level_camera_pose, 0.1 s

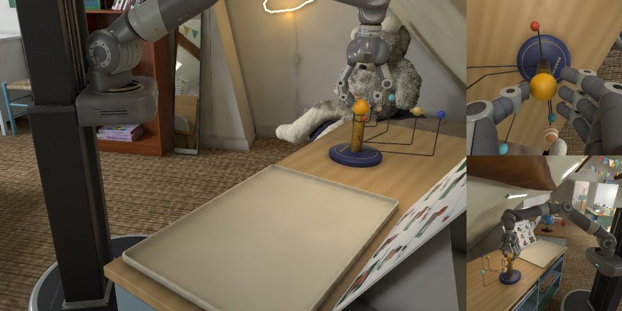R 374 298 1159, 0 100 0, -94 0 34, 41, tips 0 -33 176, 30 31 178, 0 31 178, -30 31 178. Base. Camera 1207, 0 38 92, 100 0 0
R594575540500600500406500534041t500500500i500500500m500500500r500500500 B500500500

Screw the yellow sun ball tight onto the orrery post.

R594575540500600500406500534038t500503500i500498500m500498500r500498500
